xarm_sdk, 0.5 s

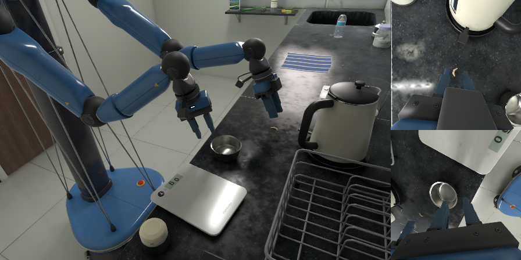R 635 -43 100, 25 14 -96, -84 -46 -29, 34. L 794 182 74, 42 -7 -91, -17 -99 0, 30. Camera 944 -620 571, -42 70 -58, 88 46 -8
right.set_servo_cartesian([634.6, -42.6, 99.6, -163.1, 0.0, -61.5])
right.set_gripper_position(309)
left.set_servo_cartesian([793.9, 182.3, 73.7, -180.0, -25.0, -9.6])
left.set_gripper_position(268)

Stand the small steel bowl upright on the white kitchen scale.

right.set_servo_cartesian([650.6, -33.6, 38.8, -163.1, 0.0, -61.5])
left.set_servo_cartesian([803.2, 181.3, 20.3, -180.0, -25.0, -9.6])
left.set_gripper_position(295)
